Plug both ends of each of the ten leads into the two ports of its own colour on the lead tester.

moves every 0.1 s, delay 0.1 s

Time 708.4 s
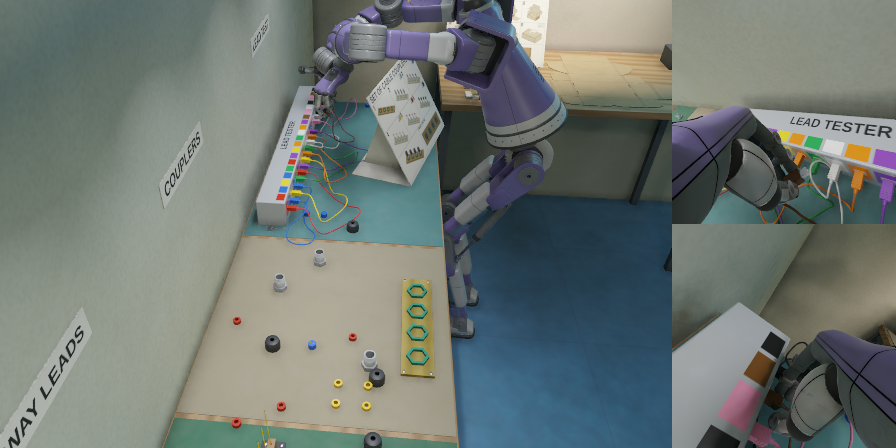C537 R489728737500600500511500599019t514529624i521563626m506563624r490543556e544649748 L490701662499600500572501569007t515465624i524443626m507442625r490457555e519628610

Ri502501500m500501501r500499505
Ri502501500r500499505
Rr500499505 Lt501479493m499508497
R498500501r500499505
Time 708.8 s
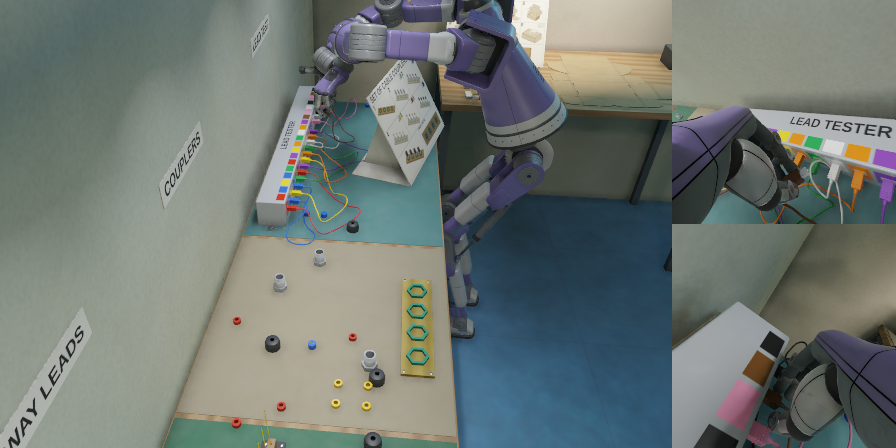C537 R489727737500600500511500599020t515529624i523564626m506564625r490541562e544649748 L490701662499600500572501569007t515465624i524443626m506442625r490457555e519628610

R497500501501500500500
hold
hold
hold
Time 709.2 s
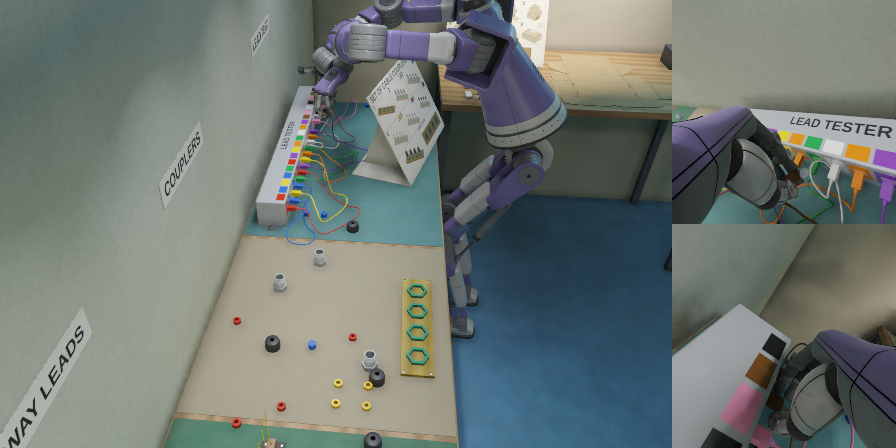C537 R489727737500600500511500599020t515529624i523564626m506564625r490540566e544649748 L490701662499600500572501569007t514465625i524442626m506441626r490457555e519628610

Rt504508501i498495500m498491497
R500500500
Ri498495500m498491497
Rt503507499i499495499m500492497
Rt504508498i499495499m500492497
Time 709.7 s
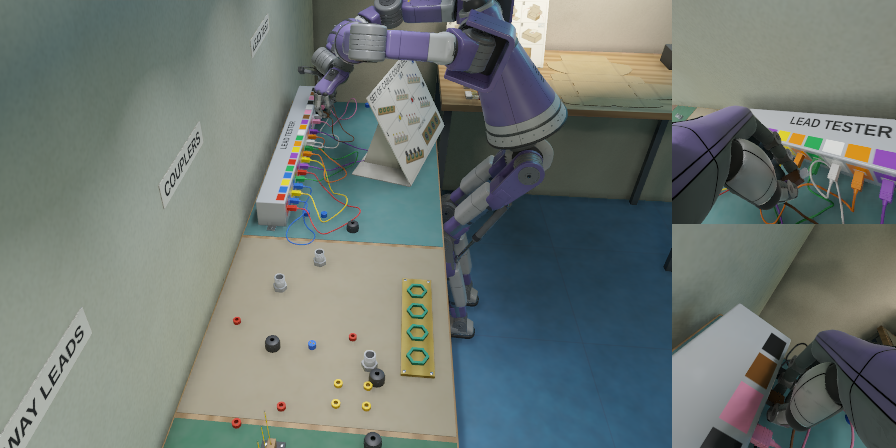C537 R489727737500600500511500599008t518535626i521560626m504555623r490540566e544649748 L490701662499600500572501569007t514465625i524442626m506441626r490457555e519628610

Rt504511497i500495500
Ri500495500
Rt503512496i500494499
Ri500490497
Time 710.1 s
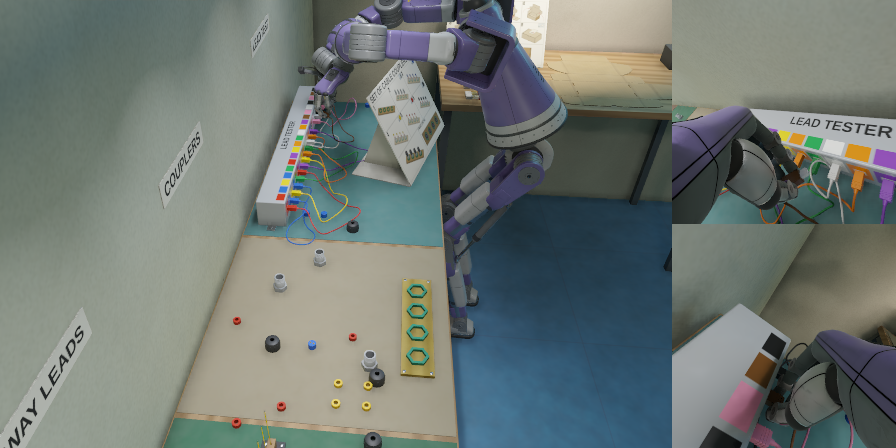C537 R489727737500600500510500599006t519534625i522558627m504552622r490540566e544649748 L490701662499600500572501569007t514465625i524442626m506441626r490457555e519628610

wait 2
R499500500
R497500500
R495499500
R493499501
R490499501t501506499
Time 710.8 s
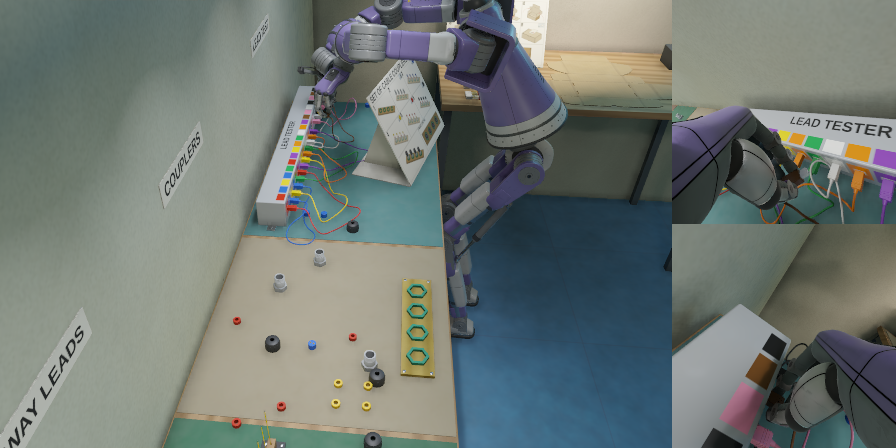C537 R488727737501600500511499599005t518534625i522557627m504552622r490540566e544650747 L491701662499600500572501569007t514465625i524442626m506441626r490457555e519628610

R489499501t503509498
R488499501t504512496m501495497
R487498501t506516495m501492496 Lt503480492m500510496
R486498501t507519493m501495497
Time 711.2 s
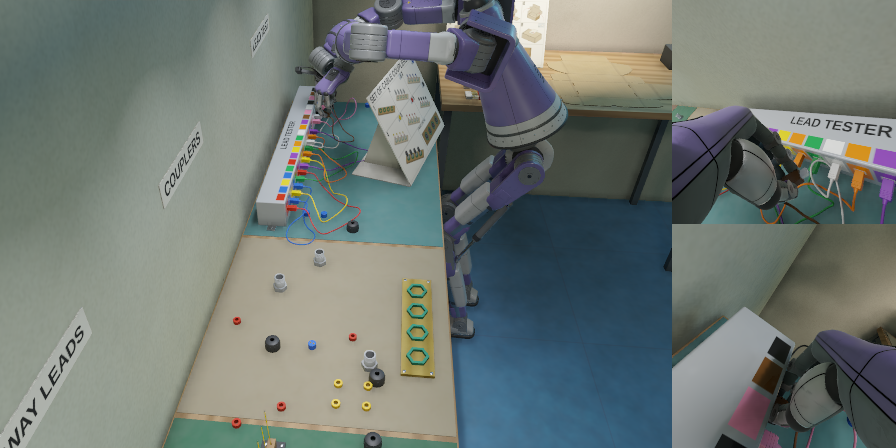C537 R487728737502600500511499599006t517534625i522557627m504552622r490540566e543651744 L491701662499600500572501569007t514465625i524442626m506441626r490457555e519628610

R486498502t508522492m501495498
R486498502
hold
hold
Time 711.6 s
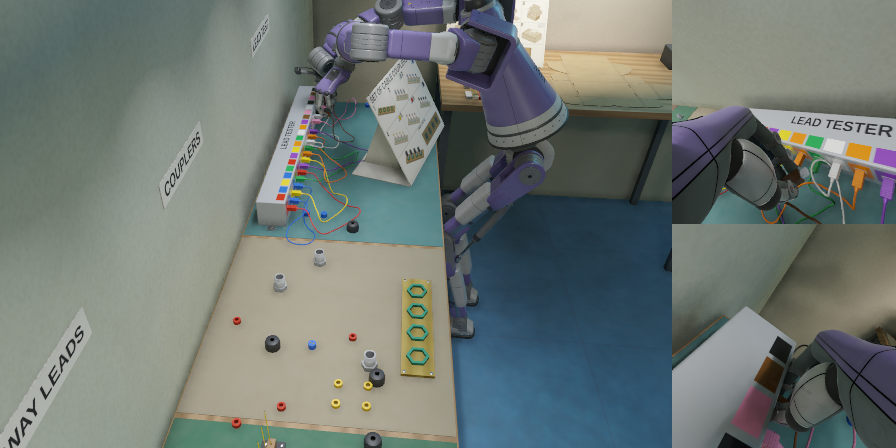C537 R487727737503600500511499599005t518536625i522558627m503553623r490540566e543651744 L491700661499600500572501569007t515465624i524442626m507442626r490457555e519628610

R488498503t496499499i501500498m503504502
R491499503t496493499i502507498m504512503
R495499502t495492499i502507497m504515503
R499498502i501506498m504515503
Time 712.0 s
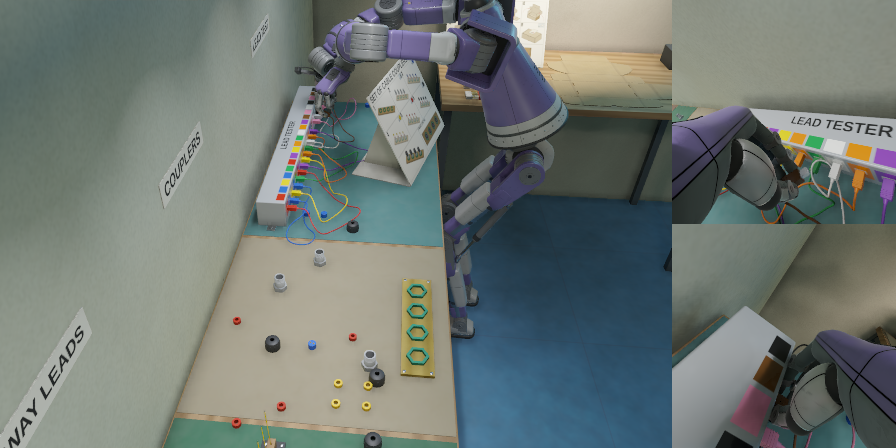C537 R487727737501600500511499599016t515531624i524563625m505560625r490540566e543651745 L491701661499600500572501569007t515465624i524442626m507442626r490457555e519628609

R505492501t500498500m504512501e502488510
R509484501i501503501m503508501e502482512
R510477500m501502500
R508475499i500498501m498495499
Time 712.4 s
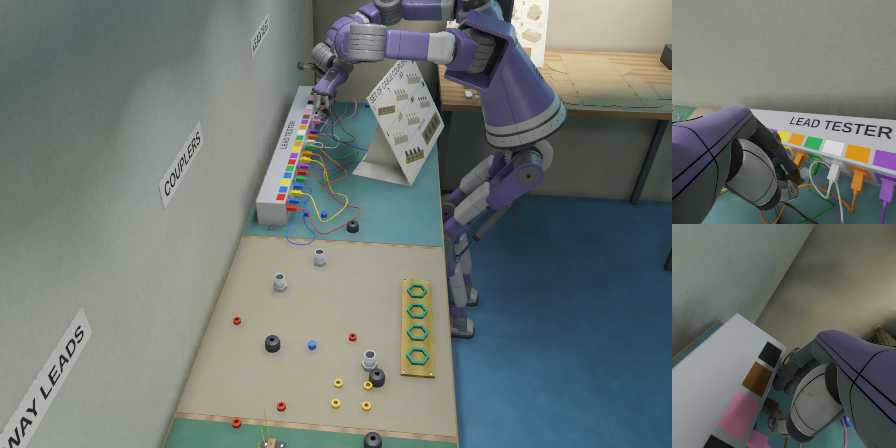C537 R489722737500600501511500599025t515529624i524567625m509572626r490540566e544645749 L490701662499600500572501569007t515465624i524442626m507442626r490457555e519628610

R505478500m497493499
R503486499
R502493500m499497500
hold
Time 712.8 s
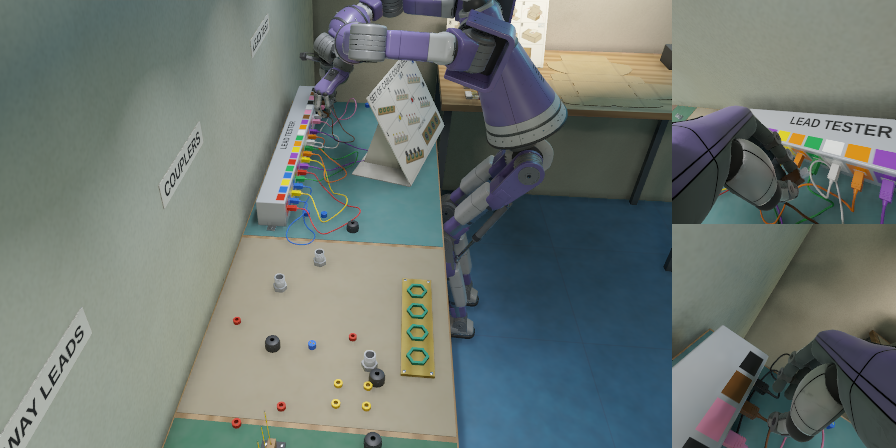C537 R491715737500600500511500599021t515529624i524564625m506565625r490540566e545641752 L490701662499600500572501569007t515465624i524442626m507442626r490457555e519628609

hold
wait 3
R500501499 Lt504480493m498510495
hold
hold
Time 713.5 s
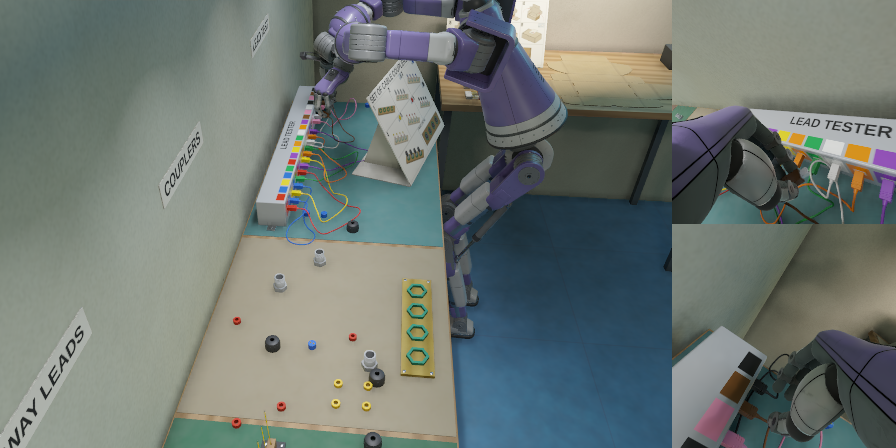C537 R491715737500600500511500599021t515529624i524564625m506564625r490540566e545641752 L490701662499600500572501569007t515465625i524442626m506442626r490457555e519628609

hold
R503495504501496500500
R507490508502492499500 L500500501500499500500
R515482517502484499500 L500503507500495500500e496498511
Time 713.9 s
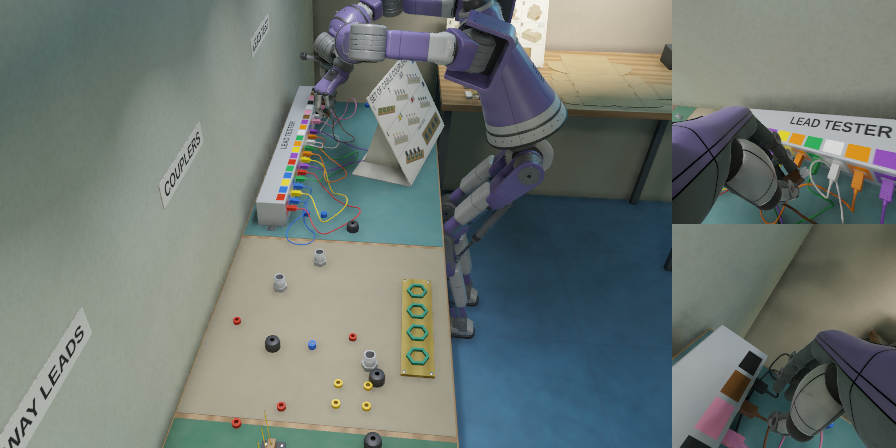C537 R492714738500600501507499600021t515529624i524564625m506564625r490540566e546639754 L490701661499600500572501570007t516465625i524442626m505442625r490457555e519628610

R523478525501478499500e524471543 L499506514500490500500t502479492m500509496
R529474531500474500500 L497510526500482500500
R530472532499473500500 L496513537500474500500
R531476530499473499500 L496519543500469500500
